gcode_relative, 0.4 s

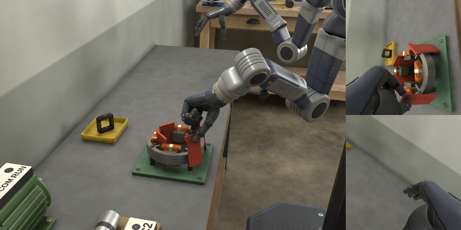R 487 -314 1002, 13 19 -97, 98 14 16, 96, tips 15 -12 123, 21 106 124, 4 106 125, -13 107 122, -28 104 102. L 432 386 922, 28 43 -86, -71 69 12, 0, tips 15 -37 124, 17 -53 126, 7 -43 68, -9 -40 61, -21 -40 55. Base. Camera 307 1178 1394, 20 -87 -46, -97 -23 1

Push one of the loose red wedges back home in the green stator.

T2 G91 G1 X8.6 Y-7.0 Z52.2 A-4.2 B-4.4 C0.1 S0.4
T2 M100 (middle) 0.0 -0.1 -3.3
T2 M100 (ring) 0.0 -0.5 -1.6
T2 M100 (little) -0.3 0.2 -1.0
